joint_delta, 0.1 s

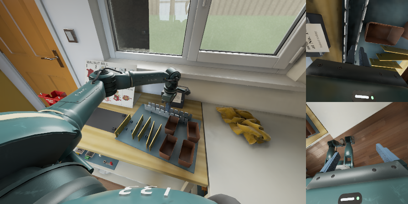R joints 121 80 -85 133 -60 111 -121, 269 -302 1111, 0 0 -100, 0 -100 0, 110. L joints 81 33 -88 71 -96 85 -49, 564 216 885, -1 0 -100, -100 -5 1, 13. Torso joints 386. Base. Head 31 39. Camera 103 44 1325, 67 40 -63, 51 -86 0

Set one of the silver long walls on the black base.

L497498499498498497499500 E499500
